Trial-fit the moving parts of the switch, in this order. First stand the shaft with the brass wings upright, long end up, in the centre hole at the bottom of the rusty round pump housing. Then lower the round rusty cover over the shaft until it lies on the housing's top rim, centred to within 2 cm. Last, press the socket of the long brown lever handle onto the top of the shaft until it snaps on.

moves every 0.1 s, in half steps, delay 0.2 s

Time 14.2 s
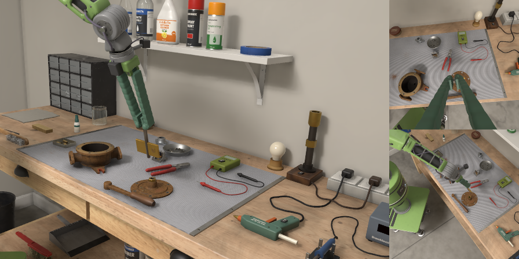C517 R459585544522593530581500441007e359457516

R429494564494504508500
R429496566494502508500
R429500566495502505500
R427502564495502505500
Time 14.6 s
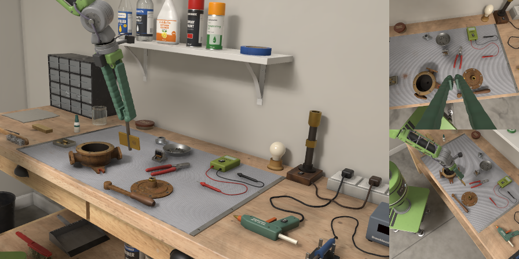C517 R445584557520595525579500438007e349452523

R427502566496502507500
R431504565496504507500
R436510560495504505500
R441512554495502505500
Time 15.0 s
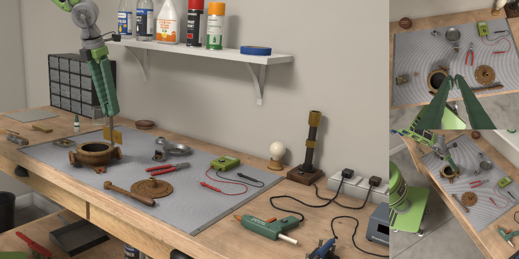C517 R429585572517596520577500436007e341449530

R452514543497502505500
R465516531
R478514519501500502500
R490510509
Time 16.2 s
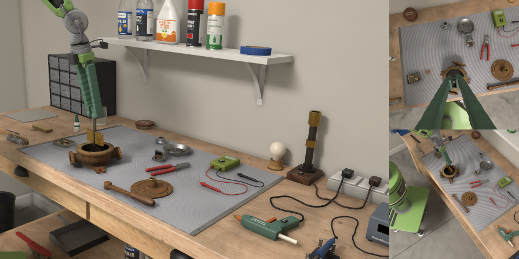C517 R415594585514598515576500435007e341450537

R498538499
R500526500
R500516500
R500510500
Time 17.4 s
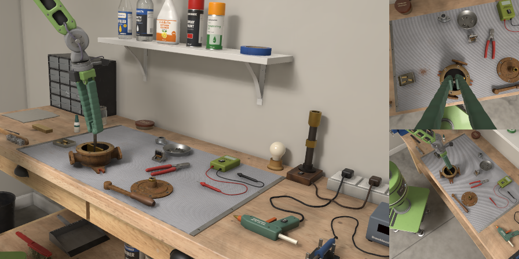C517 R415607585514598515576500435007e347454540

R500508500
R498508501500500500517
hold
hold
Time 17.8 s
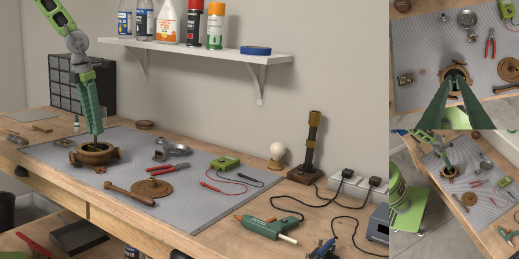C517 R415608585514598515576500435007e348455541

R499500498
hold
hold
R500498500500500500509
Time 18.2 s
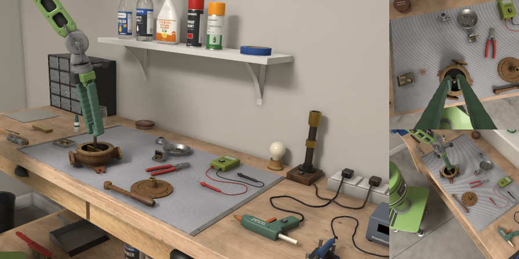C517 R415608585514598515576500435024e348455541

R499478498
R504456491500500500521
R516434475502502499500
R532428458502506499518
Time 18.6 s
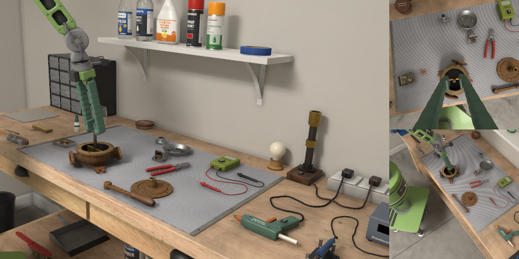C517 R416603584514598516576500435037e345453539

R551444440503508497500
R565470430503508495500
R571492428503508495500
R573506427503508495500
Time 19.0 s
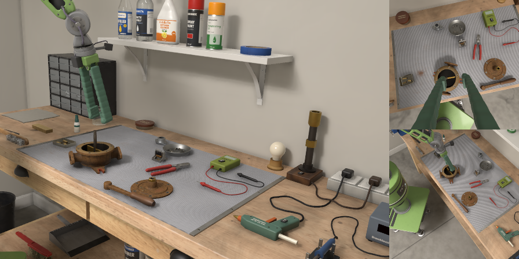C517 R426591572517597518572500431055e343450530

R573518427503508495500
R571524428503508495500
R572530430503508495500
R570536432502508493500
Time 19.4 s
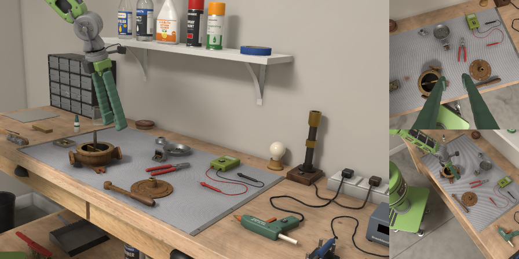C517 R442595555520596520568501427055e352454524

R569544435502508493500
R568550439500508494500
R566560446501508496500
R560566456503506495500
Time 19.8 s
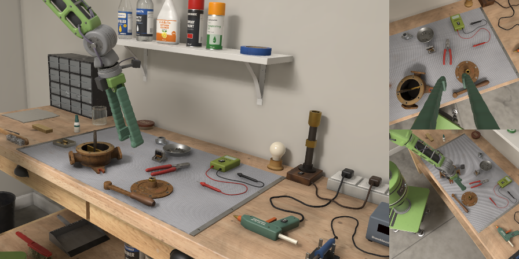C517 R458604541524595521564501423055e365462518

R549564474501504496500
R532554489499504496500
R518538499
R509524504
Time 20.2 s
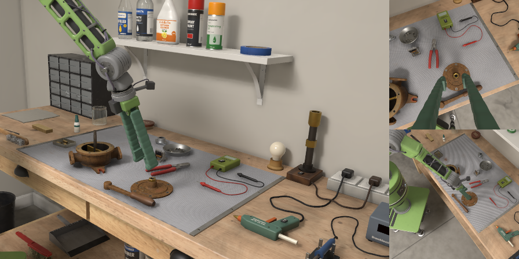C517 R469618534526594521561501421055e377474515

R503512503
hold
hold
hold
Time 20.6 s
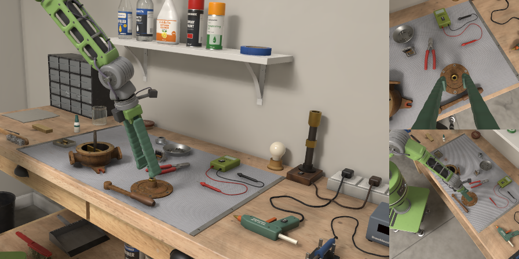C517 R470621534527594521561500421055e379476515

R505514505500500500497
R509530508500500500494
R511540509
R513542509499500498493
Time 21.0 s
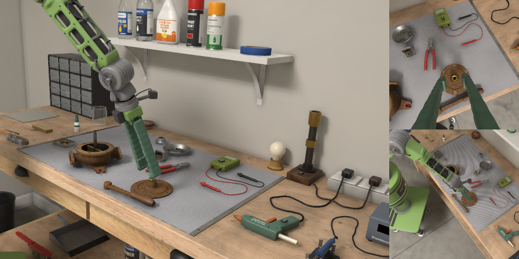C517 R471624535527594521561500421054e381478516

R511536509
R509528508
R505518505502500499500
R503510503
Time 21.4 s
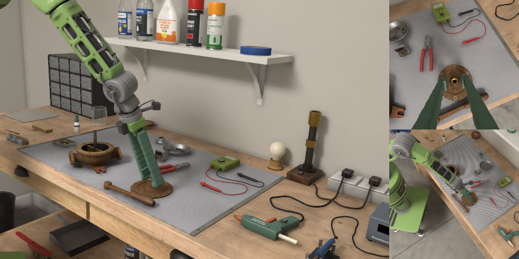C517 R473632537527594521561500421047e385484517

R502504501
hold
hold
R499500498500500500460
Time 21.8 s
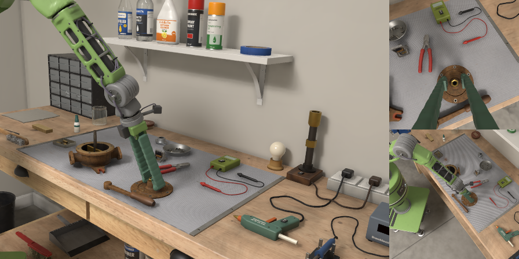C517 R474634538528594521561500421047e386485517

R500500500500500500460
R500500500500500500460
hold
R500500500500500500460
hold
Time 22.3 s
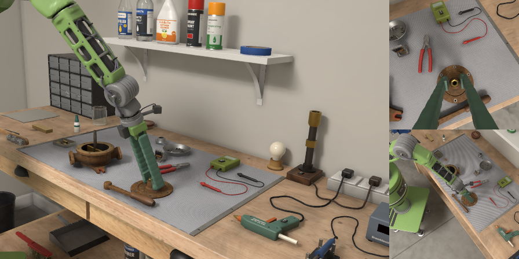C517 R474634537528594521561500421032e386485517

hold
hold
hold
hold
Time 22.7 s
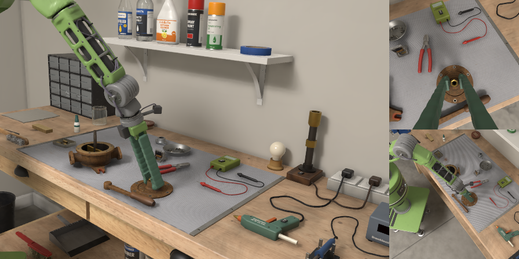C517 R474634537528594521561500421031e386485517

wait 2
R497480503500498500500
R493456506500494500500
R490424509500490500500
R480406516500488500500
